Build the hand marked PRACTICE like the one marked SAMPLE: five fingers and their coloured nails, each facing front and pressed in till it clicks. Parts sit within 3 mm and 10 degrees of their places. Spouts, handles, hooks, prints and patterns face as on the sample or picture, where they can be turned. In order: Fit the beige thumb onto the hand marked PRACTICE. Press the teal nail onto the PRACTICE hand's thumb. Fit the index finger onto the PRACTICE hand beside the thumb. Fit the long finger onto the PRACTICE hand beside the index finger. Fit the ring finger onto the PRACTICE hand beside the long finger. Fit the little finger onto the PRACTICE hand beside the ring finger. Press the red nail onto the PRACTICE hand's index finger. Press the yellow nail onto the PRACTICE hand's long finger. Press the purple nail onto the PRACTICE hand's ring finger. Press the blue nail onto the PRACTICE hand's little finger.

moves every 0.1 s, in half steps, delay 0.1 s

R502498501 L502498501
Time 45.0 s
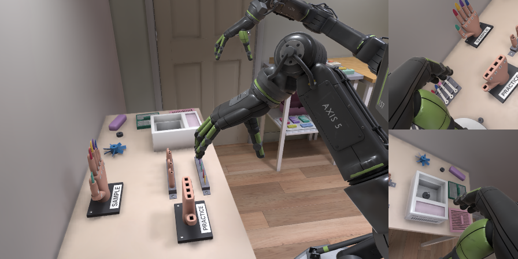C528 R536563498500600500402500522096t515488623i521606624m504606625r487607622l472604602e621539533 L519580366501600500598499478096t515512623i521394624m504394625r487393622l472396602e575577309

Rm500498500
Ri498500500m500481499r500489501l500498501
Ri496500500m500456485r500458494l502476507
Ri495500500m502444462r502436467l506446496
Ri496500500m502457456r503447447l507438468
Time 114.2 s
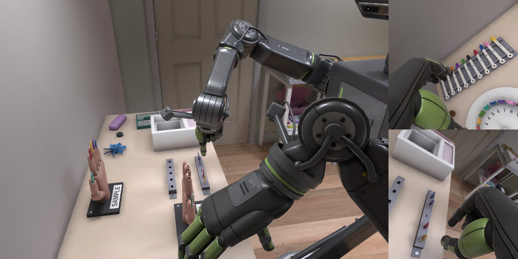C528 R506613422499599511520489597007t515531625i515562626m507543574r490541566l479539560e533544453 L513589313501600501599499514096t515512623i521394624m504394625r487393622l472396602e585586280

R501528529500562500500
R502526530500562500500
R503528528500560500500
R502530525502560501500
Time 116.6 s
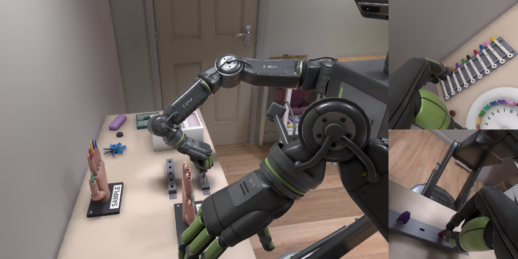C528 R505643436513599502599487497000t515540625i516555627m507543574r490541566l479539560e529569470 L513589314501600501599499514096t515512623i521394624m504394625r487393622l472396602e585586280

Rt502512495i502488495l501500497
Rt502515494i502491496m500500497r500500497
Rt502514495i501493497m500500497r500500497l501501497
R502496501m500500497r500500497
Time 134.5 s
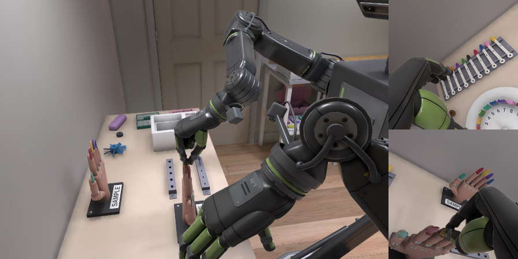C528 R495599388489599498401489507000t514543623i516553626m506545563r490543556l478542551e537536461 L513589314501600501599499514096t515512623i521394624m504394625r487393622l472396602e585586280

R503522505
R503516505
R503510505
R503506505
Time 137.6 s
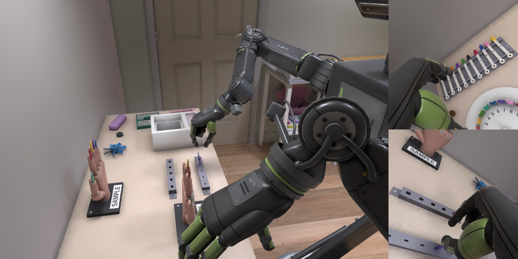C528 R503627449488599498401488503007t515531624i515563626m506544574r490540566l479539560e560562520 L513589314501600501599499514096t515512623i521394624m504394625r487393622l472396602e585586280

R500556523e509542513
R500532506
hold
R502498501
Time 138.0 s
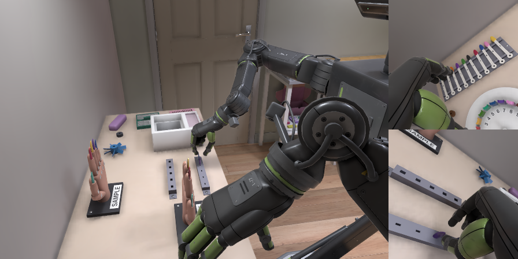C528 R503638454488599498401488504007t515531624i515563626m506544574r490540566l478539560e561567522 L513589314501600501599499514096t515512623i521394624m504394625r487393622l472396602e585586280

hold
R502500501
R500510500
R498520499499500502500t500504501i500494500
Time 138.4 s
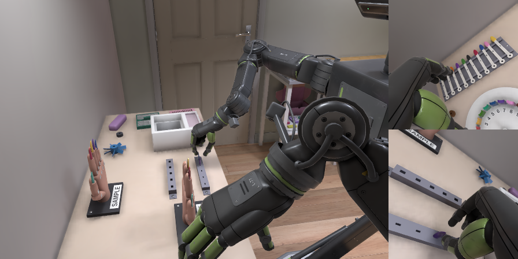C528 R503638454487599498401488504007t515531624i515563626m506544574r490540566l478539560e561568522 L513589314501600501599499514096t515512623i521394624m504394625r487393622l472396602e585586280

R498522499
R500518500t500504500i501494500
R502510501t500506500i501494500
Rt500506500i501494500
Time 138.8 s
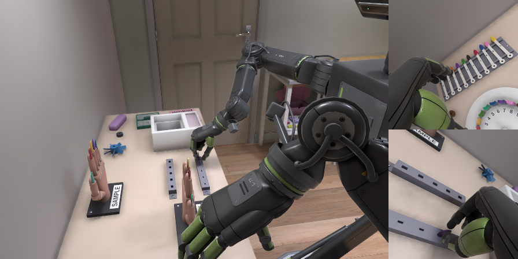C528 R502643454487599498401487504000t515535625i516557626m506544574r490540566l478539560e560570521 L513589314501600501599499514096t515512623i521394624m504394625r487393622l472396602e585586280

Rt500505500
Rt500504499
Rt501505498i501494498
Rt501509496i502489496m500500497r500500497l501501498
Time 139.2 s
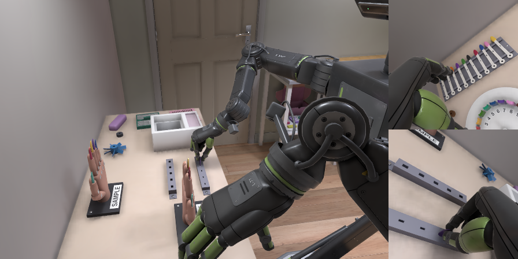C528 R503643454487599498401487504000t515539625i516554626m506544574r490540566l478539560e560570521 L513589314501600501599499514096t515512623i521394624m504394625r487393622l472396602e585586280

Rt501512496i502486495
Rt501512496i502488495m500500497r500500497l501501497
R502494501m500500497r500500497l501500497
R502478501t502512496m500500497r500500497
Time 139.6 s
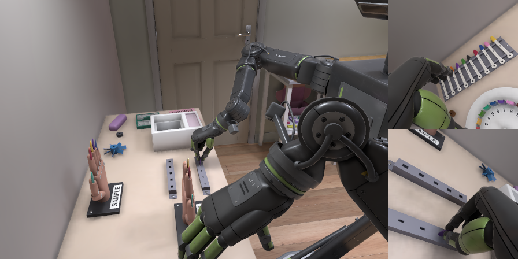C528 R503643454487599498401487504000t515539624i517552626m506544571r490540563l479540557e560569521 L513589314501600501599499514096t515512623i521394624m504394625r487393622l472396602e585586280

R501456498m500500497r500500497l500500498
R494432490m500500497r500500497l500500498
R489416478
R480414459m500500497r500501497l500501498e472454472
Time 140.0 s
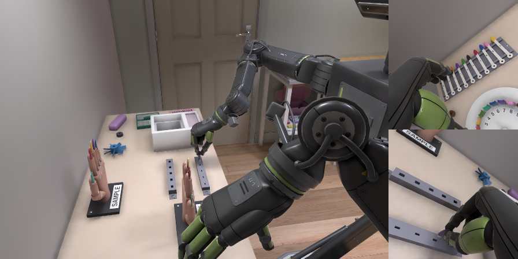C528 R502634454487599498401487504000t515539624i517552626m506544568r490540560l479540554e561567522 L513589314501600501599499514096t515512623i521394624m504394625r487393622l472396602e585586280

R472420443
R475426431m500500497l500501498
R485432424
R494434420m500501498r499501499l500501499
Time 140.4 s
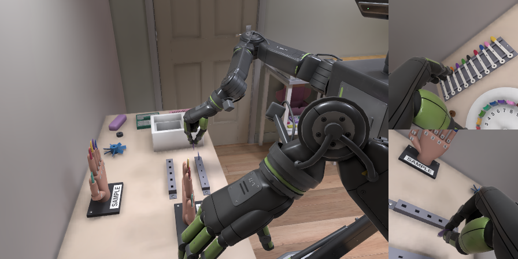C528 R496615440487599498401487504000t515539624i517552626m507544564r490541557l479541552e550554510 L513589314501600501599499514096t515512623i521394624m504394625r487393622l472396602e585586280

R501436418
R506438417e466452427
R508440415t502512496r500501499
R508440415
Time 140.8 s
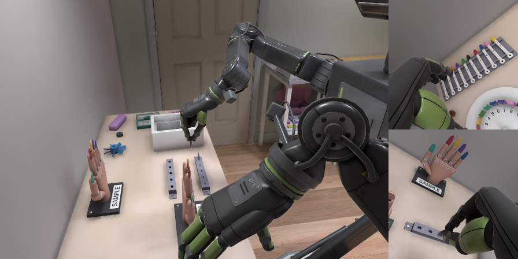C528 R497602421487599498401487504000t515539624i517552626m506545563r490542557l478542551e543544494 L513589314501600501599499514096t515512623i521394624m504394625r487393622l472396602e585586280

R509446413
R505458410
R503476412
R495504434
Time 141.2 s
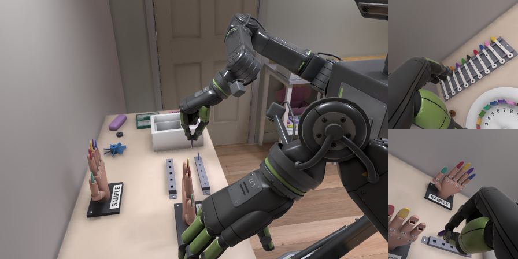C528 R498591401487599498401487504000t515539624i517552626m506545563r490543556l478542551e538538475 L513589314501600501599499514096t515512623i521394624m504394625r487393622l472396602e585586280

R488524466
R490520489
hold
hold
